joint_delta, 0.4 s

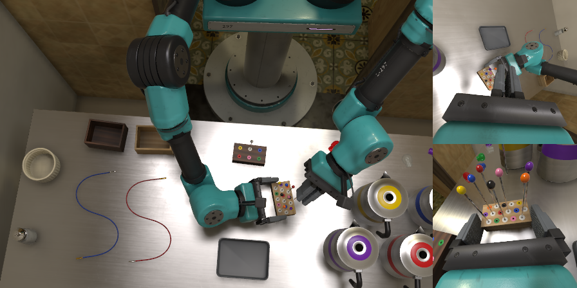R joints 5 64 87 -126 -64 -145, 691 -21 33, -18 92 -34, 98 19 0, 90. L joints -13 38 112 -69 -13 -121, 705 23 204, 51 -59 -63, -46 -80 37, 6. Camera 877 -163 1230, -27 -2 -96, -4 100 -1

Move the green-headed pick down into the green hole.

R500500500500500500492 L466479510507519522499
